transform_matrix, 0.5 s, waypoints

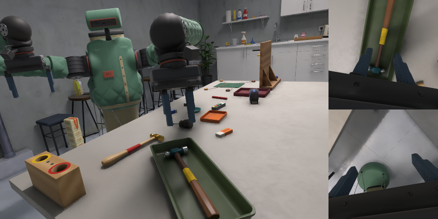R 706 -325 200, 0 0 -100, 0 -100 0, 110. L 1113 76 138, 32 -6 -95, -5 -100 4, 44. Camera 1556 -77 311, -92 24 -29, 28 95 -11
right matrix: 1.000 0.001 -0.002 0.706 0.001 -1.000 0.000 -0.325 -0.002 0.000 -1.000 0.200; gripper: 0.110
left matrix: 0.946 -0.052 0.320 1.113 -0.036 -0.998 -0.056 0.076 0.322 0.041 -0.946 0.138; gripper: 0.044

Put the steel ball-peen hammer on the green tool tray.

right matrix: 1.000 0.000 -0.002 0.706 0.000 -1.000 -0.001 -0.325 -0.002 0.001 -1.000 0.200
left matrix: 0.946 -0.050 0.319 1.112 -0.035 -0.998 -0.052 0.075 0.321 0.038 -0.946 0.138
